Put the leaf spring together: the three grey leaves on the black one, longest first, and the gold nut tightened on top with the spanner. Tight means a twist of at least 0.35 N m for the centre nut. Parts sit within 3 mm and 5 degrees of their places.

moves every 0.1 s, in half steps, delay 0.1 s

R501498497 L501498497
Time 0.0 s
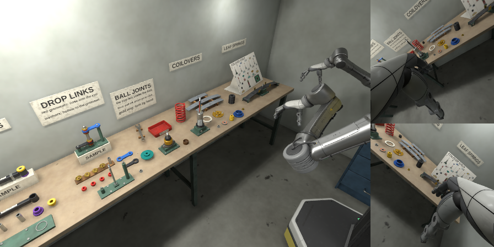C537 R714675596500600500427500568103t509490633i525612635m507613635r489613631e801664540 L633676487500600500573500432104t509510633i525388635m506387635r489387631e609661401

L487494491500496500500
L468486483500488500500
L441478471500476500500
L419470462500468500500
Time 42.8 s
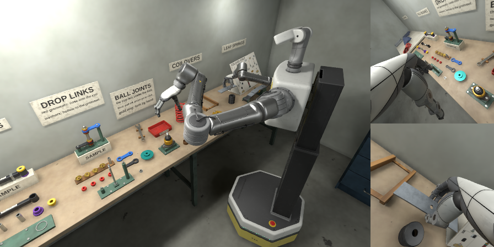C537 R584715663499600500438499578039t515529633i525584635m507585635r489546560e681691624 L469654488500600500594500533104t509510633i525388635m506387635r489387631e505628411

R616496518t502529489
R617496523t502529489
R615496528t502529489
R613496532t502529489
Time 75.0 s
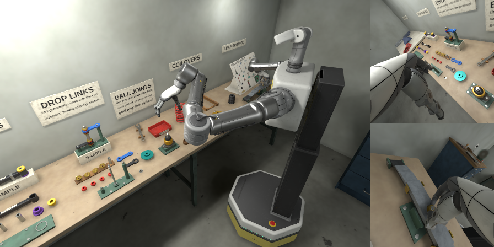C537 R666726691500600500596500472009t517532622i520567623m507548568r489547560e699659633 L469654488500600500594500533104t509510633i525388635m506387635r489387631e504628411

Rt500498500m500498508r500499506
R501498497500490500500m500500507r500499506e500486504
R499496498500468500500t500502500r500499506e513470501
R501496497500440500500m500501503
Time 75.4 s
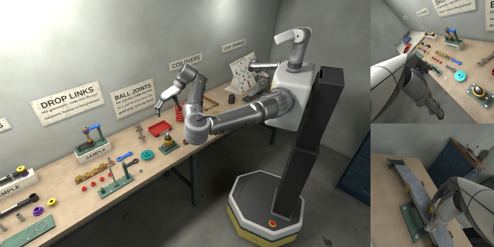C537 R666726691500600500597500474015t516528622i518572623m507546577r489545567e699658633 L469654489500600500594500533104t509510633i525388635m506387635r489387631e504628411

R502496496500410500500
R503496498500392500500e559424477
R502496499501384502500
R502498499501382502500
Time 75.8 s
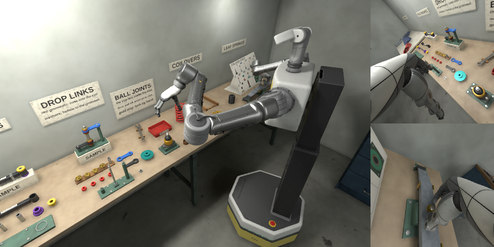C537 R667726691501600500595499531014t516529622i518572623m507547580r489544571e708647631 L469654488500600500594500533104t509510633i525388635m506387635r489387631e505627411

R501498497501382502500
R499498498499384503500
R499498498499384503500e573506429
R501498497499382503500e574546419
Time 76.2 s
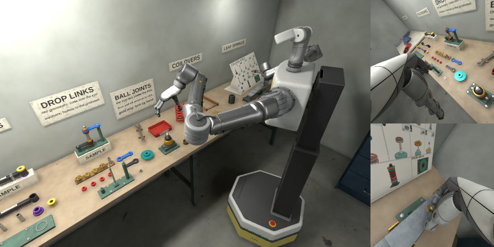C537 R666726691501600499540501592014t516529622i518572623m507547580r489544571e720633622 L469654488500600500594500533104t509510633i525388635m506387635r489387631e505627411

R504496500502382503500e561540428
R506494501503398505500e530506464
R504494502503430505500e507480493
R501494502502456503500
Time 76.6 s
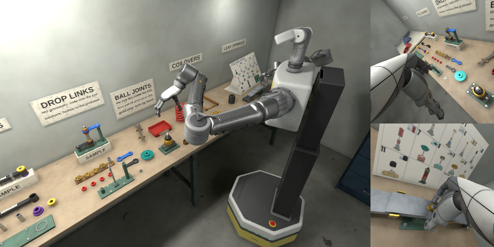C537 R666727690501600499461502592014t516529622i518572623m507547580r489544571e731638610 L469654488500600500594500533104t509510633i525388635m506387635r489387631e504628411

R501496502501468502500e485454521
R502496499501468502500
R502496499500468500500e468438532
R502498499500468500500e469452529
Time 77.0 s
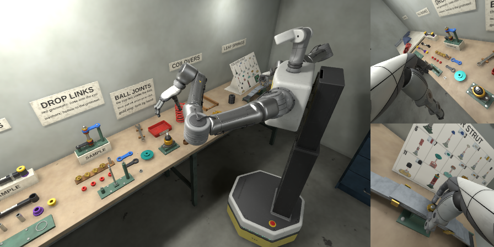C537 R666726691500600500437500578014t516529622i518572623m507547580r489544571e729628614 L469654489500600500594500533104t509510633i525388635m506387635r489387631e504628411

R503498501500468500500e476478522
R502498499500466500500
R498496497500464500500
R497496495500464500500e522582479
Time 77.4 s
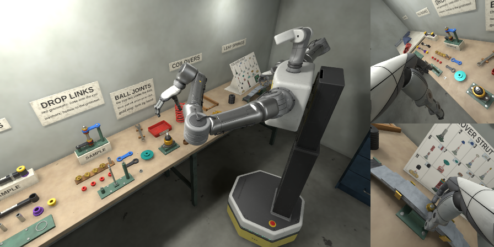C537 R667726692500600500421500561014t516529622i518572623m507547580r489544571e725623618 L469654489500600500594500533104t509510633i525388635m506387635r489387631e504628411

R500498496499464498500e516586480
R500498496499464498500
R500498496498462501500
R501498497500440500500
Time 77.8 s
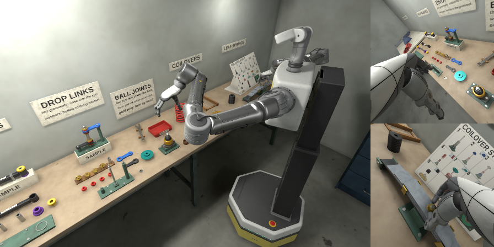C537 R666726691500600500408500538014t516529622i518572623m507547580r489544571e728639614 L469654488500600500594500533104t509510633i525388635m506387635r489387631e505627411

R499498498500408500500
R498498497499388498500e420546568
R497498499499382498500
R499496498499382498500e396514576
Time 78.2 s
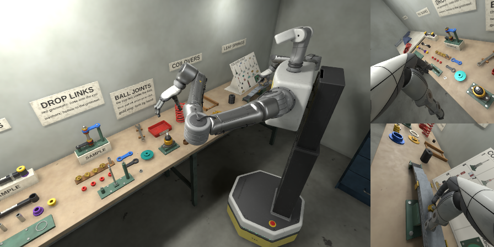C537 R666727691500600501402500481014t516529622i518572623m507547580r489544571e719651621 L469654488500600500594500533104t509510633i525388635m506387635r489387631e504628411

R501494497499384498500
R502492496499384498500e402508558
R502494496500384496500e414492551
R503496498501382494500e432472541
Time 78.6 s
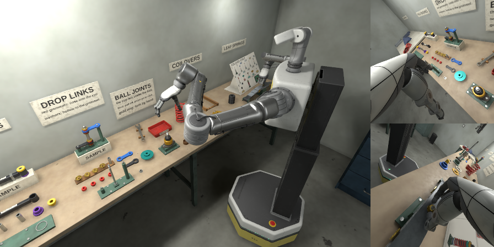C537 R665727691498600500449499414014t516529622i518572623m507547580r489544571e699654635 L469654489500600500594500533104t509510633i525388635m506387635r489387631e505628411

R504496500502384496500i500499500e451464531
R505496497501402497500t501504500i500496500e473470517
R505496497501426497500t501507500i500492500
R505498497501456497500t501510500i500495500
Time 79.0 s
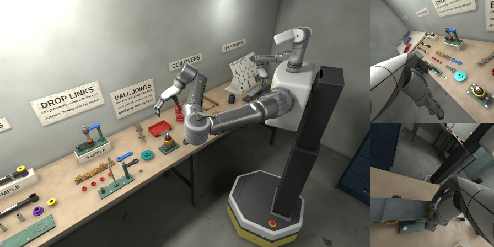C537 R665726691499600500525500403013t516530622i518571623m507547580r489544571e690647641 L469654489500600500594500533104t509510633i525388635m506387635r489387631e505628411

Rt501504500i501495500
R501498497500516500500t500501500i500499500
R502498496500544500500t500504498i501496498m500500499r500500499
R503498498502576499500t500509497i501492496m500500496r500500497
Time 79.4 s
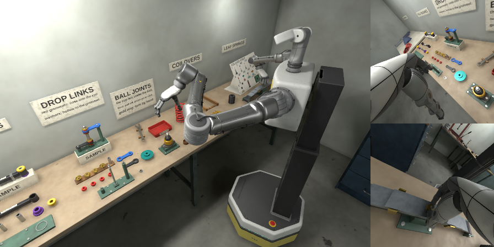C537 R666726691499600500540500408005t517534623i519565624m507547580r489544571e690647641 L469654489500600500594500533104t509510633i525388635m506387635r489387631e505628411

R503498498502600499500t501512496i502490495
R503498498500614500500t501512496m500500497r500500497e529490489
R503498498500618500500t501513496i502490496m500500497r500500497
R503498498500618500500t501513496m500500497r500500497
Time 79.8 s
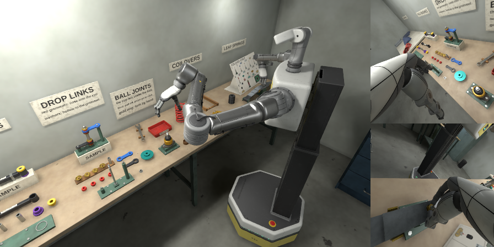C537 R665726691500600500477500403005t517534622i519564623m507547576r489544568e693647640 L469654489500600500594500533104t509510633i525388635m506387635r489387631e505628411

R505498497500618500500t501513496m500500497r500500497e569442467
R505498497501618502500t501513496m500500497r500501497
R505498497501618502500
R505498497501616502500t501513495m500500497r500501497
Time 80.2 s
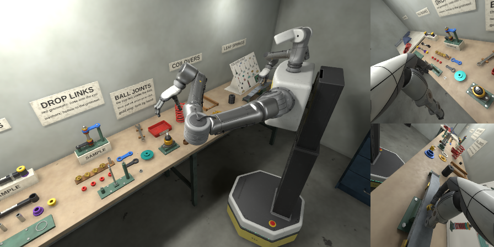C537 R665726691501600500412501452005t517534623i519564623m507547572r489544564e706635633 L469654489500600500594500533104t509510633i525388635m506387635r489387631e505628411

R507500496500614500500e545426462
R504498495501590502500t501512496m500501497r500501498e533448470
R504498495501560502500e519468481
R501498494501538502500
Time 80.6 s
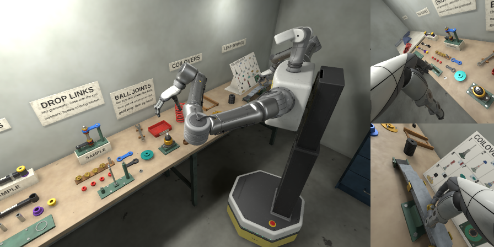C537 R666726691501600500403501526005t517535622i519565624m507547569r489545561e715620626 L469654488500600500594500533104t509510633i525388635m506387635r489387631e505628411

R504500495500532500500e511490491
R504500495500532500500e528506477
R505500497500532500500e538522471
R505500497501532502500e537526472
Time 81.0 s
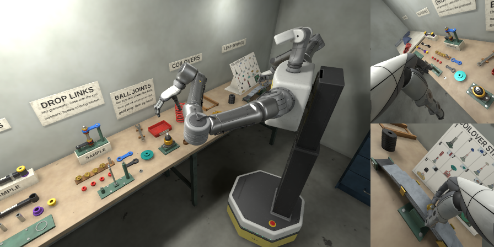C537 R666726691501600499413501550005t517536622i519566624m507548568r489546561e718617623 L469654488500600500594500533104t509510633i525388635m506387635r489387631e504628411

R502498496501532502500e537530469
R498500494501534502500
R498500494501538502500
R498500494503542501500
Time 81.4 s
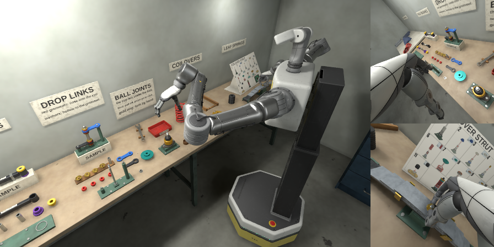C537 R666726691501600499427501568005t517536622i519566624m507548568r489546561e726624617 L469654489500600500594500533104t509510633i525388635m506387635r489387631e504628411

R500500496503542501500
R500500496501542502500
R500500496501558502500
R500500496500586500500e486618474
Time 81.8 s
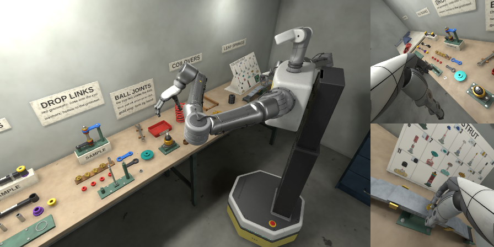C537 R667726691501600500450501587005t517536622i519566624m507548568r489546561e733645606 L469654488500600500594500533104t509510633i525388635m506387635r489387631e504628411

R500500496500608500500
R498500497503616501500e443602518
R498500497502618499500
R499500498500618500500e417564556
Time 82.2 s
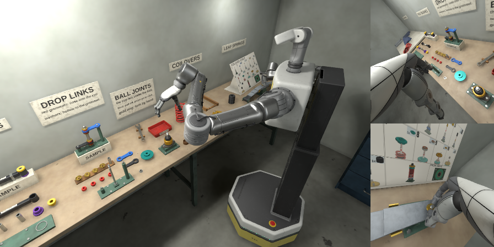C537 R667726691500600499517501598005t517536622i519566624m507548568r489546561e727668604 L469654488500600500594500533104t509510633i525388635m506387635r489387631e504628411

R499500498500618500500
R499500498501618497500e392562555
R496500498499610498500e418498572
R497500499499598498500e457414589
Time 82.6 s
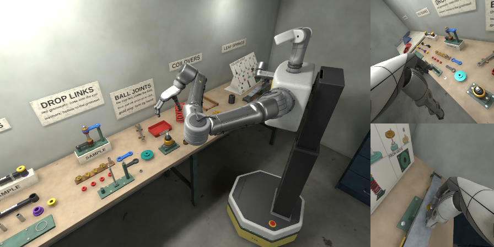C537 R666726691499600500585501553005t517535622i519565624m507548568r489546561e709682615 L469654488500600500594500533104t509510633i525388635m506387635r489387631e504628411

R500500500499590498500t501509497i501490496r500501499e471382588
R502498499499580498500t501504499i501496499e467406566
R502498499500568500500t500500499i500501500r500499500e467440545
R502498499500542500500t500499500r500499501
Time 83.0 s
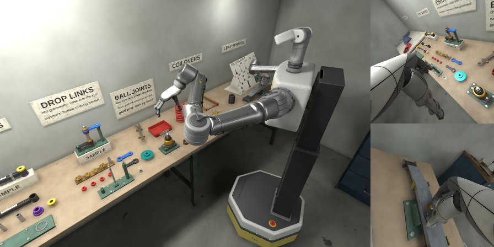C537 R666727690500600500600500491005t517535622i519565624m507548568r489547560e701664630 L469654488500600500594500533104t509510633i525388635m506387635r489387631e505628411

R502496499500518500500i500502500e488488510
Rt500499500
Rt500498500i500503500
Rt499494500i499505500m500499502r500499502
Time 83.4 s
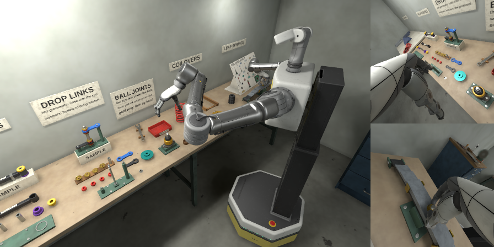C537 R666726691500600500596500472008t517534622i519567624m507548568r489546561e699660633 L469654489500600500594500533104t509510633i525388635m506387635r489387631e505627411

Rm500499506r500499505
Rt500497500m500498508r500499506
Rm500499508r500499506
R502496499500482500500m499500506r500499505e507466507
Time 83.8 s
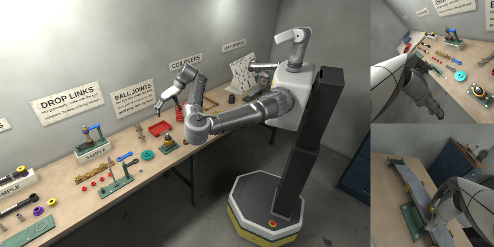C537 R666727691500600500596500472014t516528622i518572624m507547573r489544565e699660633 L469654488500600500594500533104t509510633i525388635m506387635r489387631e505628411

R502496499500456500500r500499504e518422513
R504494500500426500500m500501502e533404503
R505496497501400502500
R505496497501386502500m500500501e557428473
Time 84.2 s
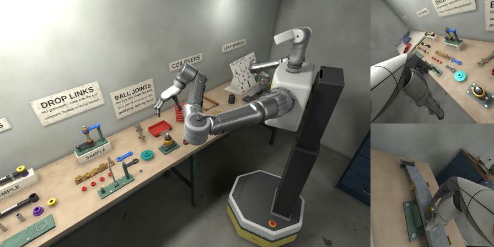C537 R666726691500600500600500501014t516529622i518572624m506547579r489543571e702647634 L469654489500600500594500533104t509510633i525388635m506387635r489387631e504628411

R502496496501382502500
R499496498501382502500
R499496498501382502500
R499498498499382503500e581508429
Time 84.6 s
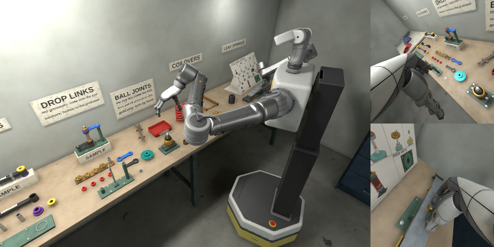C537 R667727691500600499567500574014t516529622i518572624m507547580r489543571e714632628 L469654488500600500594500533104t509510633i525388635m506387635r489387631e504628411

R502498499499382503500e589556412
R506496501502382503500e577570413
R506496501503384505500e549530440
R504494502505410504500
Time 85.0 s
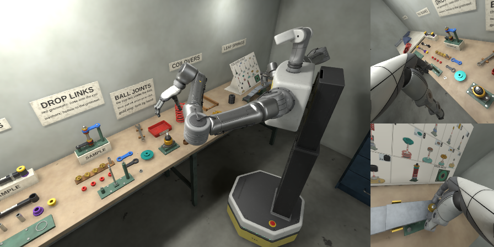C537 R666727690501600498489503599014t516529622i518572624m506547580r489543571e729638613 L469654488500600500594500533104t509510633i525388635m506387635r489387631e504628411

R502494503505444504500
R501494502501464502500e487452520
R503496501501470502500
R504496500501470502500e474448526
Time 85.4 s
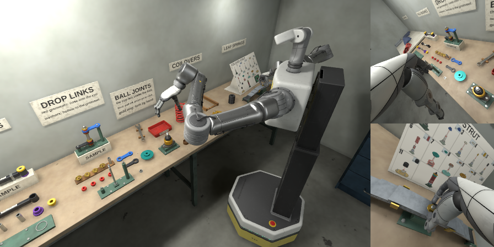C537 R666727691500600499443501582014t516529622i518572624m506547580r489543571e730630613 L469654489500600500594500533104t509510633i525388635m506387635r489387631e504628411

R504498500500470500500e469452529
R503498501499470498500e473468524
R500496500500468500500e489500512
R498496497500462500500
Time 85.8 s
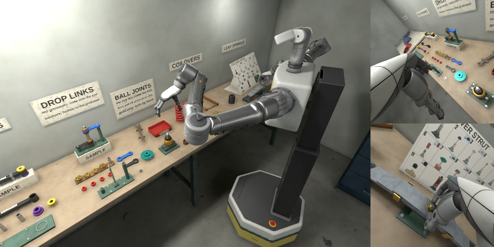C537 R667727691500600500428500570014t516529622i518572624m506547580r489543571e724622618 L469654488500600500594500533104t509510633i525388635m506387635r489387631e504628411

R497496495500456500500e525592477
R498498494499454498500e520606475
R501498494497454499500
R500498496498450501500
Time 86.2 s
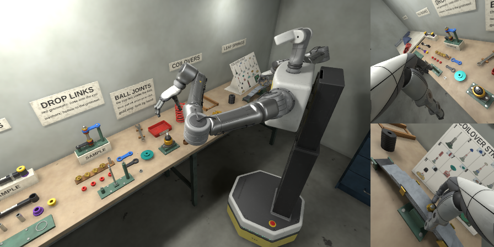C537 R666726691500600501410500544014t516529622i518572624m506547580r489543571e728637614 L469654488500600500594500533104t509510633i525388635m506387635r489387631e504628411

R499500498500426500500
R499500498499400498500e431552559
R499498498499384498500
R499496498499382498500
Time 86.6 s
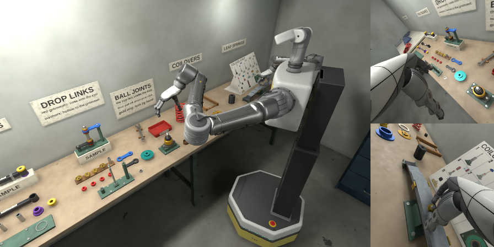C537 R666727691500600500400500494014t516529622i518572624m506547580r489543571e721650619 L469654488500600500594500533104t509510633i525388635m506387635r489387631e504628411

R500496496499382498500e395508574
R502496496499382498500
R503494498501382497500e405500556
R501496497501382497500e420482546
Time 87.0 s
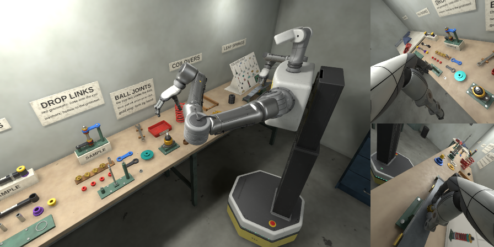C537 R666727691498600500439499421014t516529622i518572624m506547580r489543571e702654633 L469654489500600500594500533104t509510633i525388635m506387635r489387631e505628411

R503494498501382494500e442464535
R506496498501386494500t501502500i500498500e460466526
R508496497502404496500t501505500i500495500
R505498497501430497500t501508500i500492500
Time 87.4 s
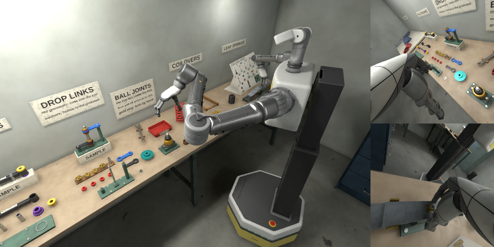C537 R665727691499600500517500402014t516529622i518572624m506547580r489543571e690648641 L469654489500600500594500533104t509510633i525388635m506387635r489387631e505628411

R505498497501462497500t501505500i500495500
R503498498501490497500t500502500i500495500
R503498498502522499500t500502499i500499499
R501498497500550500500t501506498i501495498m500500499r500501499
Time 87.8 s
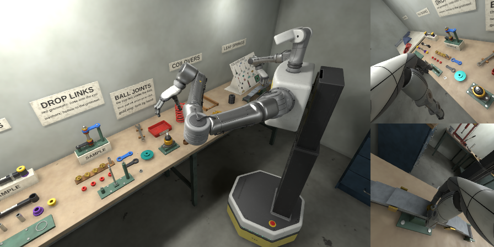C537 R666727691500600500548500412006t517534623i518566624m507547580r489543571e690647641 L469654488500600500594500533104t509510633i525388635m506387635r489387631e505628411

R502498499500580500500t501510497i502492496m500500497r500500497
R502498499500604500500t501513496i502490495m500500496
R503498498500616500500t501512496r500500497e531488485
R503498498500620500500t501513496i501489495m500500497r500500497
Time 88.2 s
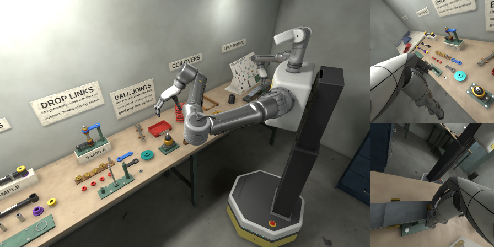C537 R665727691500600500498500400005t517534622i519565623m507547577r489543569e690648641 L469654489500600500594500533104t509510633i525388635m506387635r489387631e505628411

R505498497500620500500t501513496m500500497r500500497
R505498497500620500500t502513496m500500497r500500497e574446464
R506498498500620500500t501513496i502490496m500500497r500501497
R505496497501620502500t501513495m500500497r500501497e562410463 Le498502504
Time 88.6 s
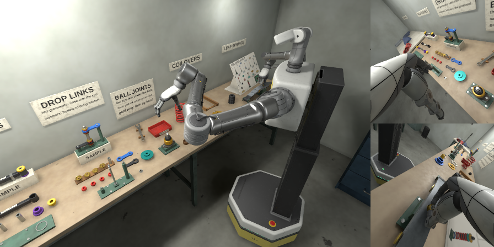C537 R666727691501600500424500435005t517534622i519565623m507547573r489543565e703640635 L469654488500600500594500533104t509510633i525388635m506387635r489387631e505628411

R505498497501618502500t501513495m500500497r500501497e560420457
R505500497500610500500t501512496i502489495m500501497e555440456
R504498495501584502500t501512496r500501498e543460463
R504498495501552502500e524474478
